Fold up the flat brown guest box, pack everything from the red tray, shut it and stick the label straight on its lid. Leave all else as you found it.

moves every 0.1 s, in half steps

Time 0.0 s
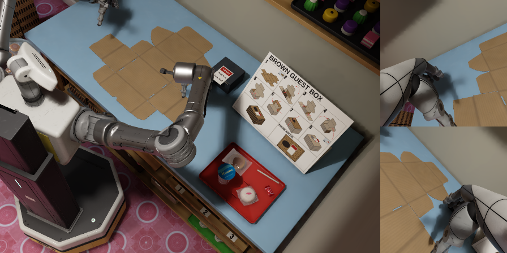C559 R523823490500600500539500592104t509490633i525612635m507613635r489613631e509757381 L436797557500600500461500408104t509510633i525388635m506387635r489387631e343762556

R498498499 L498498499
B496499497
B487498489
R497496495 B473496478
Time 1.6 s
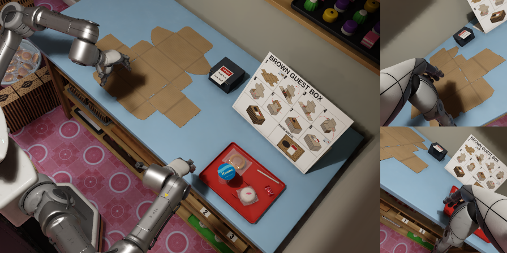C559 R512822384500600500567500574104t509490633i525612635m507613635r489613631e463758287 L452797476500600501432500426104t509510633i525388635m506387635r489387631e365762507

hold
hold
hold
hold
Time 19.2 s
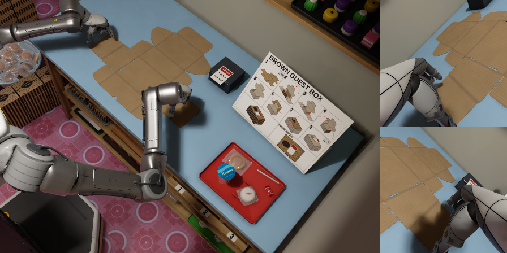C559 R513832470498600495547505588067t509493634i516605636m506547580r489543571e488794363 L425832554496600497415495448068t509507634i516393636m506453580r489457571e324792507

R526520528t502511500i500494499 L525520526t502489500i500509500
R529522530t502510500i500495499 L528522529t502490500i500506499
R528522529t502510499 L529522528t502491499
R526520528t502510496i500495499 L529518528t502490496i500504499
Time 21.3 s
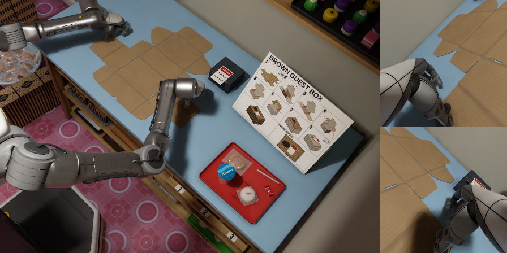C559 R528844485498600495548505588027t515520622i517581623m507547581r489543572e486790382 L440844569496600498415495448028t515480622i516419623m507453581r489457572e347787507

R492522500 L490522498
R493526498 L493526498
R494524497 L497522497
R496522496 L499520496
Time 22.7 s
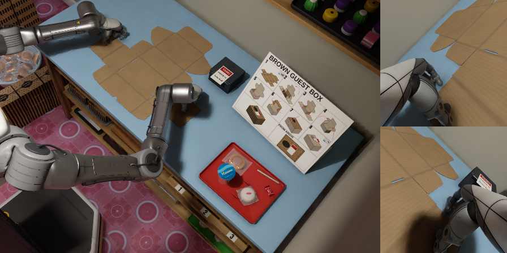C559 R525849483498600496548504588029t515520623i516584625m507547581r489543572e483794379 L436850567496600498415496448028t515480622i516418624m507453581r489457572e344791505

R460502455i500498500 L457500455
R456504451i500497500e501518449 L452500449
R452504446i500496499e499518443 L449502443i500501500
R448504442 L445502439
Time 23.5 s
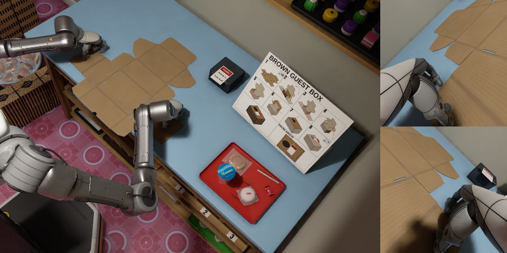C559 R504850461498600496547504588027t515520623i517580623m507547581r489543572e480804353 L415850544496600498415496447027t515480622i517419624m507453581r489457572e314802497

R451500445 L446500443e443508480
R455500449i500501500 L453500448
R462500457 L460500455
R470498465 L468498464i500499500
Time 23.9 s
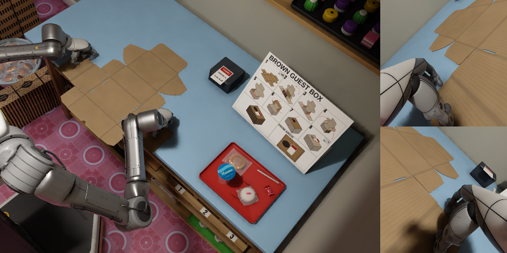C559 R495850451498600496547504588027t515520623i517581624m507547581r489543572e477807342 L405850533496600498416496446027t515480622i517420624m507453581r489457572e302804492

R485490484 L483488483
R500474500 L500474500
R507446507 L507444507
R507426507 L508426506
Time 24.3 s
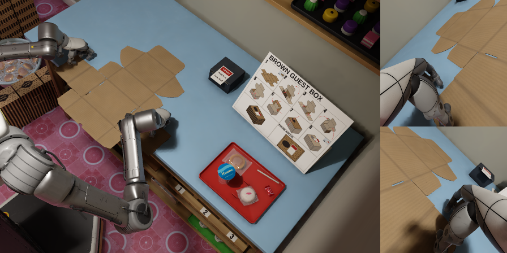C559 R493844449498600495547505588027t515520623i517581624m507547581r489543572e478806342 L404844532496600497416495446028t515480622i517419624m507453581r489457572e300802494

R504442502 L503444503
hold
R499496499
hold
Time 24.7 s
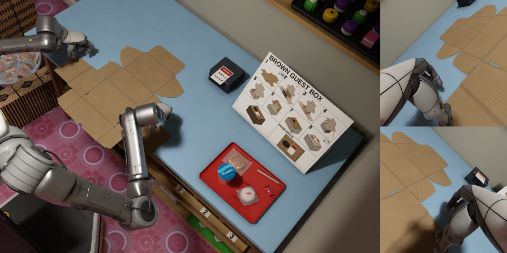C559 R494837450498600495546505588027t515520623i517581624m507547581r489543572e481803343 L404837532496600497416495446028t515480622i517419624m507453581r489457572e301800496

hold
L500498497t499502503i500496504m500500504r500500501
Lt498510509i502486510m499497521r500502514
Lt495521511i503476511m498474544r499492539
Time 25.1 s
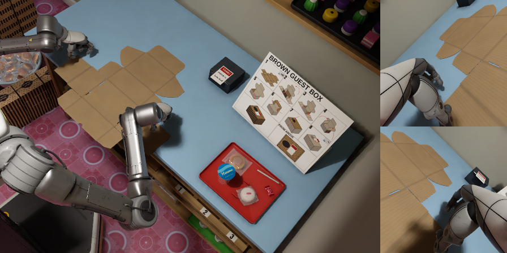C559 R494837450498600495546505588027t515520623i517581624m507547581r489543572e481803343 L404837532496600497416495446034t514483626i517412629m506454588r489458575e301800496

Lt495524507i507476506m499449546r497452556
Lt497519502i506488502m501441530r499433543
Li505495500m502460510r501444518
Lt499504499i502498500m501481501r502477501
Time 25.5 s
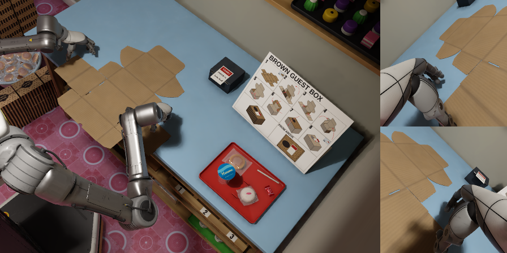C559 R494837450498600495546505588027t515520623i517581624m507547581r489543572e481803343 L404837532496600497416495446101t509509633i524389635m506394636r488397633e301800496

Lr501490498
L499498499
Rt499498502i500504504m500500504r500500501
Rt498490508i502514510m499503521r500498514
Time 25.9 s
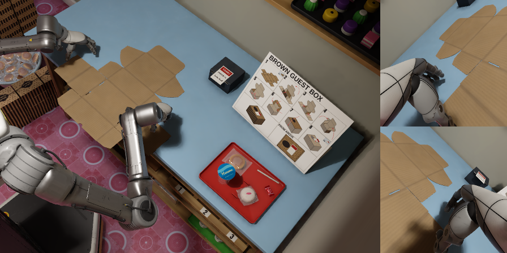C559 R494837450498600495546505588028t515520623i517582625m507547582r489543572e481803343 L404837532496600497416495446104t509510633i525388635m506388635r489387631e301800496

Rt495479511i503524511m498526544r499508539
Rt495476507i507524506m499551546r497548556
Rt497481502i506512502m501559530r499567543
Ri505504500m502534511r501556518
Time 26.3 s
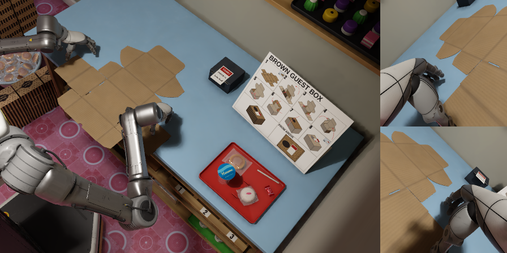C559 R494837450498600495546505588091t509494634i523610635m505594634r487584631e481803343 L404837532496600497416495446104t509510633i525388635m506388635r489387631e301800496

Ri502502500m501518501r501523501
Rt500498499m500508499r501510498
Rm500506499
R493498501t500503500i500499500m500498500r500501499 L499498499497500500500
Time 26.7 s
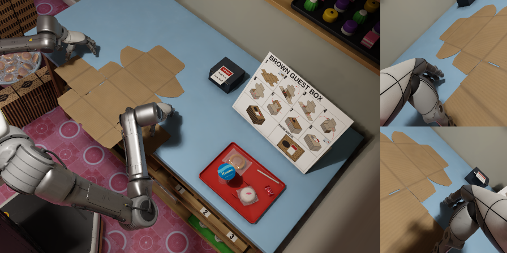C559 R494837450498600495546505588104t509490633i525611635m506612635r489612632e481803343 L404837532496600497416495446104t509510633i525388635m506388635r489387631e301800496

R463502513501500501500t501507501i500497500m500493500r500494500 L501494501486496497500
R427504528504502502500t502510501i500494500m500490500r500490500 L506490506473492495500
R411506534503504500500t502510501i500494499m500489500r500489500 L507488507465488495500
R408506537503504500500t502510500m500489500r500490500e463532546 L507488507465488495500
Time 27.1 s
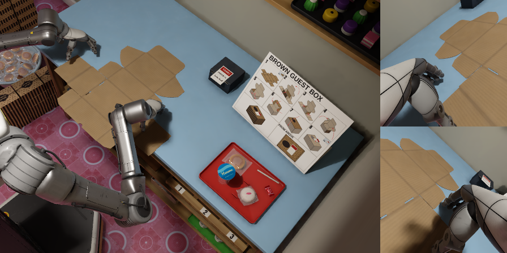C559 R482838455497600497548504588085t510500634i524602637m506602635r489602631e476809348 L405836532499598480418487444104t509510633i525388635m506388635r489387631e303798499

R410506536504504502500t502510500i500495499m500489500r500490500e462528544 L505488506465490495500
R409506534504504502500t502511500i501493500m500489500r500490500 L507488504466490493500
R407506533504504502500t502511500i501490500m500489500r500489500 L507490504466488493500
R409506534504502502500t501504500i500489500m500495500r500495500 L507490504465488495500
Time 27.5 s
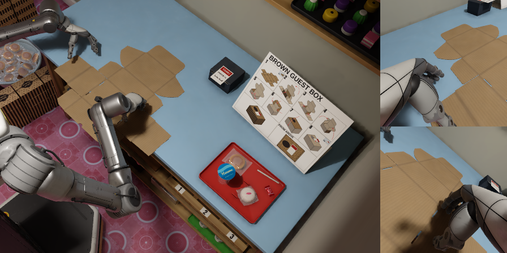C559 R462840463496600500551502586061t513513634i525594636m506588635r489589631e466815358 L407834533505589455422476442104t509510633i525388635m506388635r489387631e306797501

R411506534504502502500t500503500i500490500m500496500r500495500 L506490506465490495500
R411506534504504502500t500502500i500496500r500498500 L506492503466490493500
R410508533504504502500t500499500m500499500e449518548 L506490503466488493500
R414506532504504502500t500506500i500497500m500498500e454514544 L506490503465488495500
